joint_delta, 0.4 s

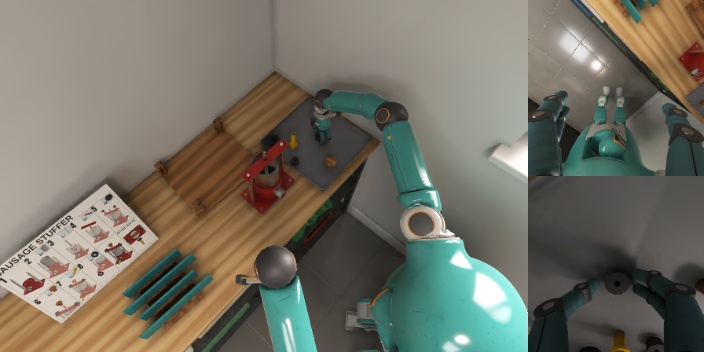R joints 83 103 -116 61 -45 57 22, 312 -737 825, 0 0 -100, -45 89 0, 45, tips 0 -31 145, 12 30 146, -12 31 146. L joints 137 33 -67 67 -64 112 -17, 439 -30 1227, 0 0 -100, 0 -100 0, 126, tips 0 75 145, 12 -74 147, -12 -74 147. Torso joints 442. Base. Camera 413 115 2076, 8 -46 -88, -100 -7 -6

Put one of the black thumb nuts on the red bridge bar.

R498499500500501498500492t500504500i500495500m500496500 B500500500
